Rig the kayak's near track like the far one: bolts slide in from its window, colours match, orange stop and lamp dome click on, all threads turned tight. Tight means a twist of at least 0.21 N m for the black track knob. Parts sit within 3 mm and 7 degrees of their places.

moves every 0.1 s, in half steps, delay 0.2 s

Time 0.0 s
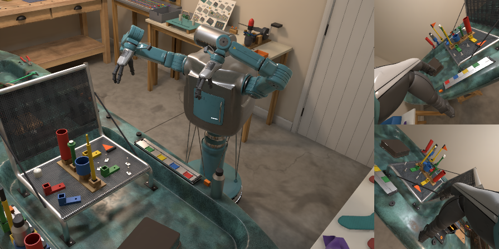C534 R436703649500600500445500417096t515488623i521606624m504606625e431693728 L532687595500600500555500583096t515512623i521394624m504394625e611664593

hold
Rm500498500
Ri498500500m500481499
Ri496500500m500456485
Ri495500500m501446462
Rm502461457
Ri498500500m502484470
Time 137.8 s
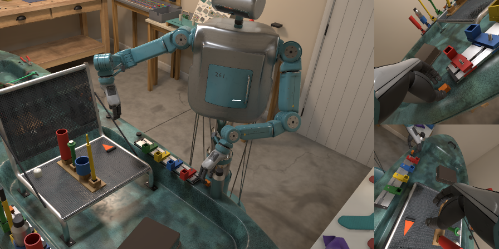C534 R434707572486595527543530415044t515517625i523576625m507576626e438677644 L540764535500600500569500573028t515475624i524432625m507432625e627709575

hold
hold
L500500500
Lt500495500i500505500m500505500
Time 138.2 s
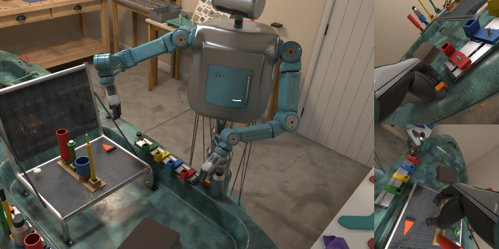C534 R434707572486595527543530415044t515517625i523576625m507576626e438677644 L540767535500600499569500573028t515475624i524432625m507432625e626710576

hold
Lt500495500i500505500m500505500
Lt500495500i500505500m500505500
Lt500495500i500505500m500505500
Lt500495500i500505500m500506500
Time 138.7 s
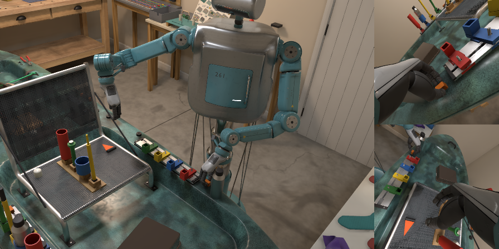C534 R434707572486595527543530415044t515517625i523576625m507576626e438677644 L540767535500600499569500573017t515469625i524437625m507437625e626710576

Lt500499500i500501500m500501500
Lt500494498i499502499m499502498
Lt501489496i499504498m499504497
Lt501486495i499506498m499506497
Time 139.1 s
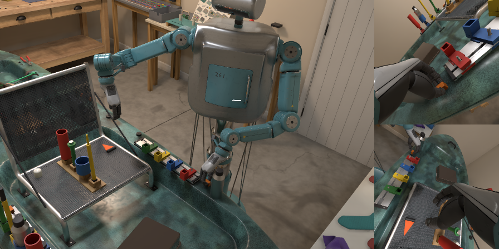C534 R434707572486595527543530415044t515517625i523576625m507576626e438677644 L540767535500600499569500573012t515468625i524440626m507440626e626710576

L500494500
L500482500i499507498m500506498
L500474500
L500470500
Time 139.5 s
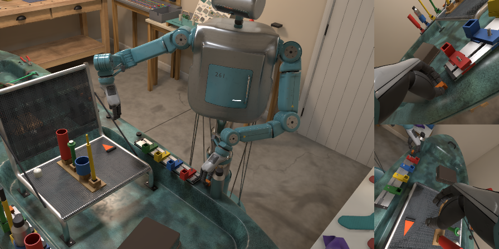C534 R434707572486595527543530415044t515517625i523576625m507576626e438677644 L540766536500600500569500573010t515465624i524440625m506440625e626710576

L502478499
L502490499
hold
hold
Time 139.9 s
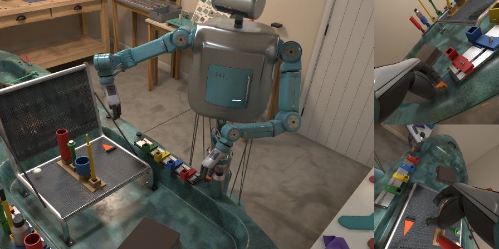C534 R434707572486595527543530415044t515517625i523576625m507576626e438677644 L540761535500600499569500573010t515466624i524441625m507440625e627709575

R500486500 L500484500499496503500
R500468500 L500464500498492504500e505498494
R500448500e484464494 L501440502498486504500
R500438500e479450495 L503422501496480505500
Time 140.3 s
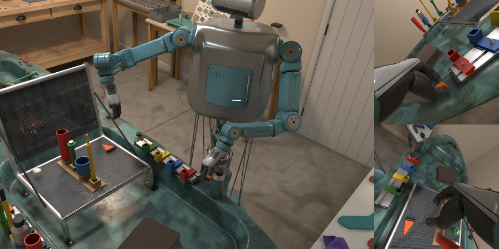C534 R434705572486595527543530415044t515517625i523576625m507576626e438677643 L540758535499600499567501574010t515466624i524441625m507440625e627709575

R500444500e480446499 L504406499495472506500
R501462502e485456503 L508402502493468507500
R500480500e492474503 L510404500491468508500
R500494500500500500500 L512408499491466508500
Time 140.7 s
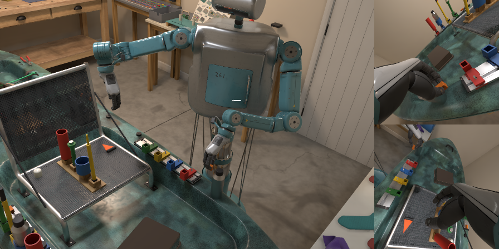C534 R434692572486595527543531415044t515517625i523576625m507576626e434665643 L541738535494600494551508586010t515466624i524441625m507440625e626709575

L514414500493468507500
L514422500493472505500
L514442500495480503500
L512466499497488502500
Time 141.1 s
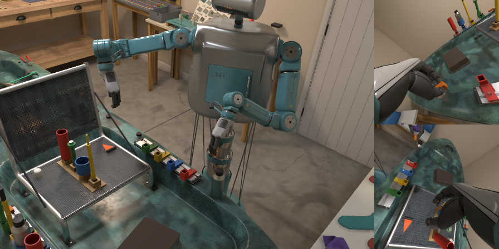C534 R434691572486595527543531415044t515517625i523576625m507576626e433664643 L544721535491599488532515594010t515466624i524441625m507440625e622709575

L506486498
L502496499499498498500
hold
L500500500
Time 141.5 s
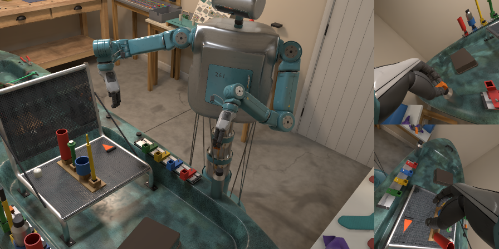C534 R434691572486595527543531415044t515517625i523576625m507576626e433664643 L546715535490598485524517596010t515466624i524441625m507440625e619709574

hold
B500499496
B500498487
B500498477
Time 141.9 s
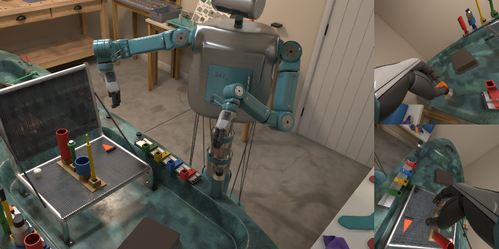C534 R434691572486595527543531415044t515517625i523576625m507576626e433664643 L546715535491598485524517596010t515466624i524441625m507440625e619709574

B500498469
B500497461
B499496453
B499496446
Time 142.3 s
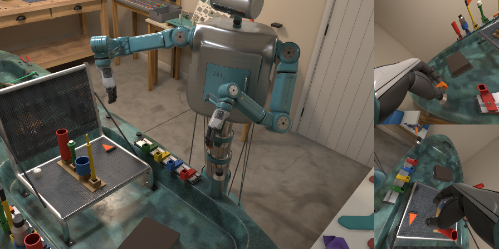C534 R428691585489595529534531411044t515517625i523576625m507576626e434664656 L535715537490598486533517593010t515466624i524441625m507440625e612709569

R499500501 B499495440
B500495434
Lt500489496 B500495429
B499494426
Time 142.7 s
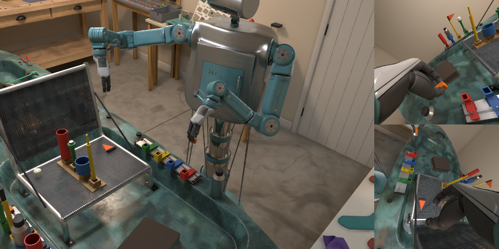C534 R420691609494595530520531407044t515517625i523576625m507576626e437664674 L519715545488598487547517586010t515466624i524441625m507440625e601709565

B499493423
B499494422
B499494421
B499494422
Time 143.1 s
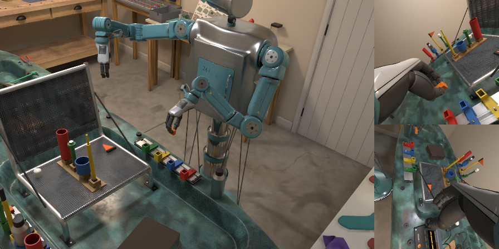C534 R415691645501595530498530405044t515517625i523576625m507576626e447664704 L496715559485598491566517573010t515466624i524441625m507441625e582709560

B499494424
B499494426
B500494430
B500495435
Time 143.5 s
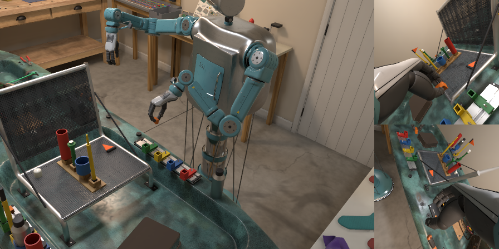C534 R421691686509595529472530409044t515517625i523576625m507576626e470664738 L476715582483598495583517553010t515466624i524441625m507441625e556709560

B499496440
B499496446
B500496454
B500497462
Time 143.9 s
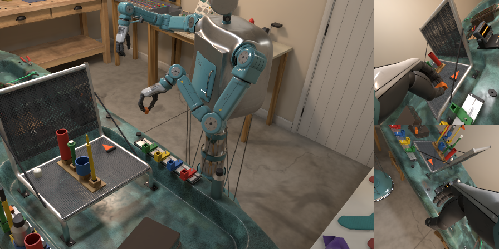C534 R430692711514595527457530415044t515517625i523576625m507576626e485664752 L467715599482598498591517538010t515466624i524441625m507441625e544709563

Lt502488497 B500498470
B500498478
B500499487
hold
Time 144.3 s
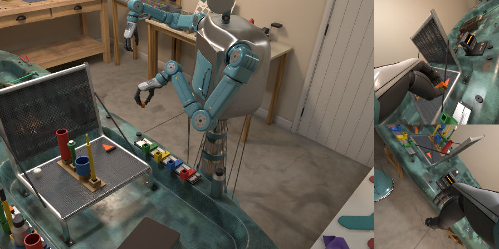C534 R439691727517595525447531421044t515517625i523576625m507576626e500664762 L462715611482598500595517527010t515466624i524441625m507441625e532709567

hold
L501510492500498500500 B500500500
L505524488502494502500
L509548483503484506500
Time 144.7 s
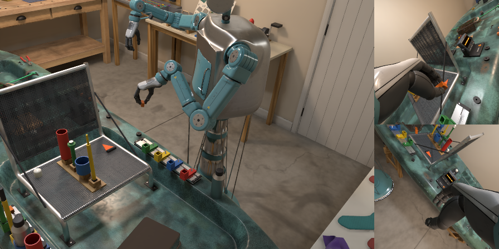C534 R439691727517595525447531421044t515517625i523576625m507576626e501664763 L462715612482598500595517526010t515466624i524441625m507441625e532709567

L508570479503476508500
L508584481505470510500
L509588483505468510500e549520508
L509590487503466510500e539516514
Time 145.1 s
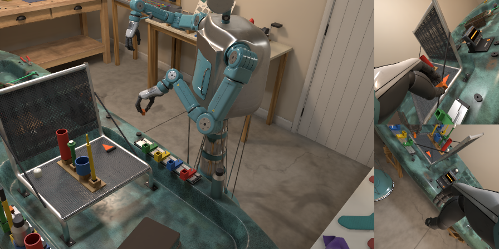C534 R440691728517595525447531421044t515517625i523576625m507576626e502664763 L463729607477597500588521542010t515466624i524441625m507441625e542713567

L505590489501466512500
L503588494501468512500
L504584498501474510500
L504564500501480506500
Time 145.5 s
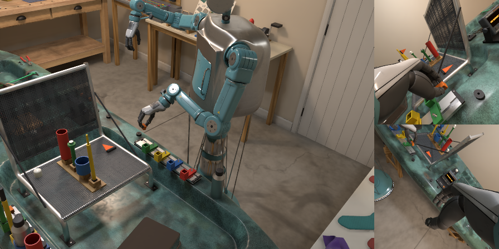C534 R440691728517595526447531421044t515517625i523576625m507576626e502664763 L464748605470595495573526563010t515466624i524441625m507441625e550716572

L502544500500486504500
L500522500
hold
hold
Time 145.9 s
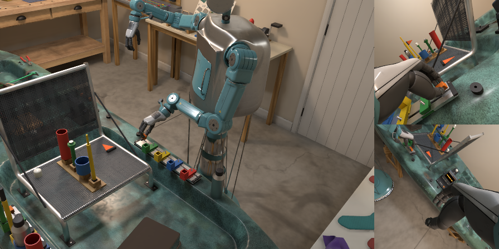C534 R440691728517595526447531421044t515517625i523576625m507576626e502664763 L465759605468594492565528570010t515466624i524441625m507441625e551717577

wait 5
L500504500502498502500
L500508500
L500510500502498502500
L500508500
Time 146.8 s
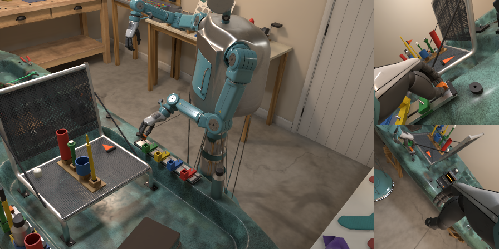C534 R440691728517595525447531421044t515517625i523576625m507576626e502664763 L465759605467594492565528570010t515466624i524441625m507441625e551717577

L500508500
L500506500
L504504500
L508502501e501500492
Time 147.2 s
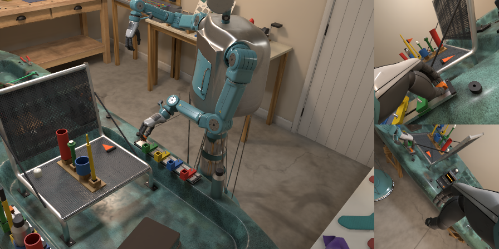C534 R440691728517595525447531421044t515517625i523576625m507576626e502664763 L465761605467594493564528571010t515466624i524441625m507441625e552717577

L508502501
L506502499500500498500
L502502498503500490500
L496502498504500482500
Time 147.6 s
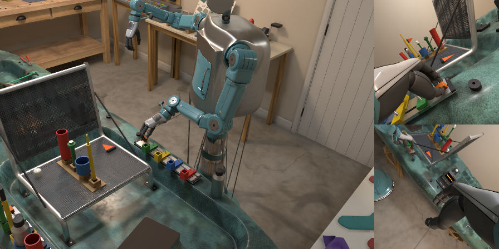C534 R440691728517595525447531421044t515517625i523576625m507576626e502664763 L466761605467594493564528571010t515466624i524441625m507441625e552718576

L494502499506500479500
L492504499506502477500
L492504497506502477500
L492504499506500477500
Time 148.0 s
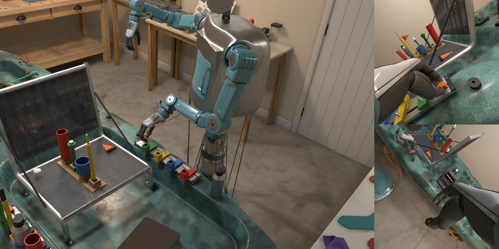C534 R440691728517595525447531421044t515517625i523576625m507576626e502664763 L465762605476597495567520572010t515466624i524441625m507441625e550717577

L492502499506500479500
L492502499504500482500
L492504499503500488500
L496506500
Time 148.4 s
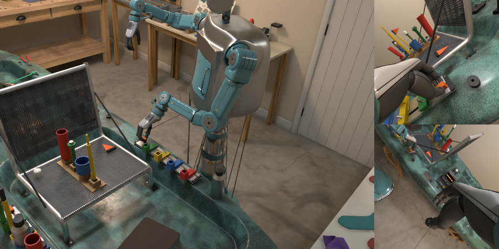C534 R440691728517595525447531421044t515517625i523576625m507576626e502664763 L464763604493600500569505572010t516466624i524441625m507441625e545716579

hold
hold
L500502500t501484494i498510496m499508496
L498504500t503471487i497516493m499515492
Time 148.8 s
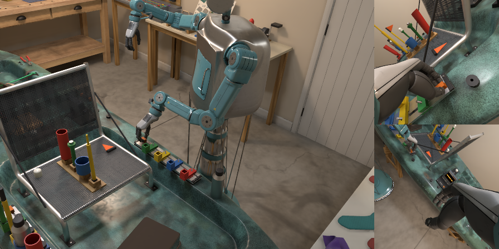C534 R440691728517595525447531421044t515517625i523576625m507576626e502664763 L463763604498600501569500572010t516466624i524441625m507441625e543715580

L500508500t505459478i496522490m498520489
L500512498t506459477
L500518500m497520489
L500524500
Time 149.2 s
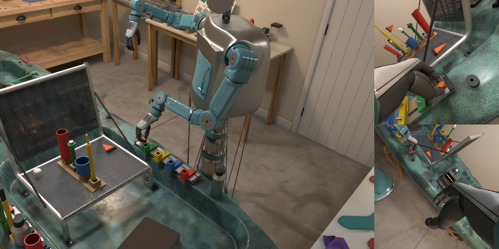C534 R440691728517595525447531421044t515517625i523576625m507576626e502664763 L463764604498600501569501572008t515465624i525443625m509442624e543715580

L500528500t506458476i495520491
L500530500
hold
L502526498
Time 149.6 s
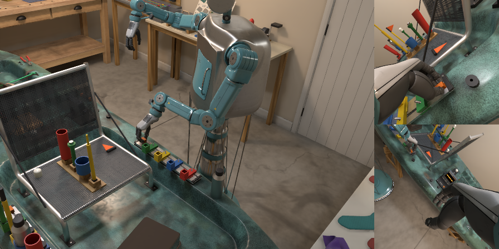C534 R440691728517595525447531421044t515517625i523576625m507576626e502664763 L463764604497600501569501572008t514465624i524443625m505442624e543715580

L502516498
L502506498
L500506498
L500506498
hold
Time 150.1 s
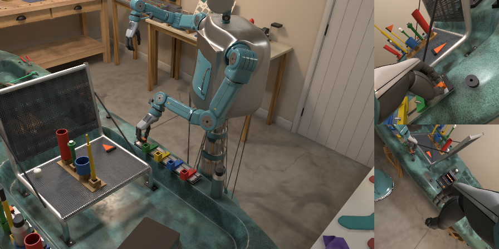C534 R440692728517595525447531421044t515517625i523576625m507576626e502664763 L463764604498600501569501572008t514465624i523442625m505442624e543715580

hold
L500502498
L500498498
L500496498
L500494498
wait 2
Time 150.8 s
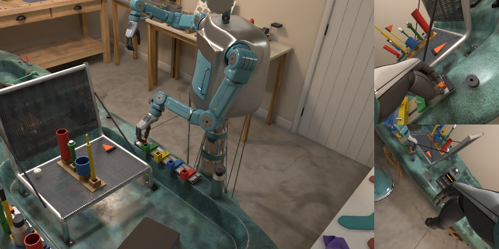C534 R440691728517595525447531421044t515517625i523576625m507576626e502664763 L463764604498600501569500572008t514465624i523442625m505442625e543715580

Lt503477491i498511496m500511495
Lt499500500i500501500m500501500
Lt500501500i500499500m500499500
Lt500501500i500498500m500499500
Lt500500499m500498499
Lt500501499i500497499m500497499
Lt500508499i500492500m500492500
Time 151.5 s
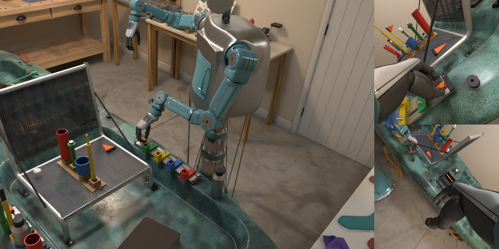C534 R440691728517595525447531421044t515517625i523576625m507576626e502664763 L463763604498600501569501572014t514468624i524440625m505440625e543715580

Lt501509500
Lt501505501m501496501
hold
L500492500t500499500e495498494
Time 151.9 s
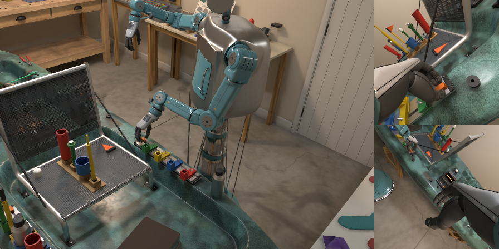C534 R440691728517595525447531421044t515517625i523576625m507576626e502664763 L463763604498600501569501572028t515476624i524433625m505432625e543715580

L502478500e495496492
L500470500500502500500t500504500i500495500m500494500e497498492
L500472502500510500500t500507500i500493500m500493500
L499478506500518500500t500506500
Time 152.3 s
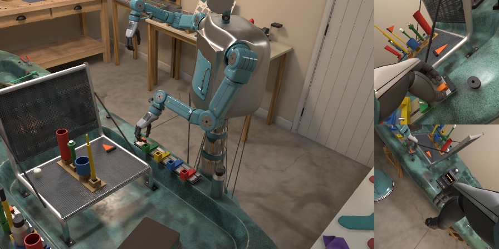C534 R440691728517595525447531421044t515517625i523576625m507576626e502664763 L463761604498600501569501572028t515475624i524432625m506432626e542715579

L497484510500526500500
L493488515500532498500
L490490521500536498500
L486494525500538500500
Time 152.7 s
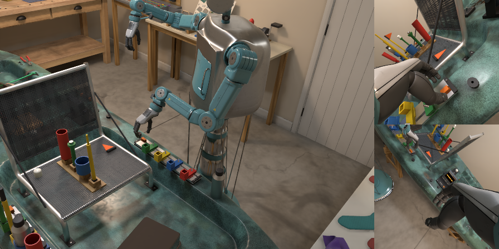C534 R440691728517595525447531421044t515517625i523576625m507576626e502664763 L463756606498600501580501561042t515482624i524425625m506425626e542714575

L486498527500536500500
L487500529500536500500
L487502529500536500500e482490482
L487506529500536500500
